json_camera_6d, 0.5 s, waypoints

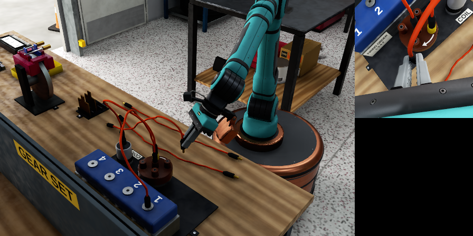R 25 78 1204, -56 77 30, -26 -51 82, 10. Camera 929, -1 -82 -58
{"arm": {"position": [0.025, 0.078, 1.204], "rotation": [-0.786, -0.381, -0.487, -0.263, -0.507, 0.821], "gripper": 0.010}}

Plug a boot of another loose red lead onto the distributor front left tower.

{"arm": {"position": [0.011, 0.083, 1.207], "rotation": [-0.753, -0.378, -0.539, -0.283, -0.554, 0.783], "gripper": 0.000}}
